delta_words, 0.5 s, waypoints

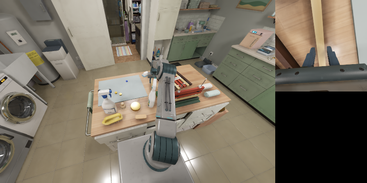R 160 690 763, 0 100 -1, -100 0 -1, 30. Base. Head -14 48. Camera 726, 0 74 67, 100 0 0

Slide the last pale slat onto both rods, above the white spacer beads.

R down 11 tipaway 0 B500500500 E499500
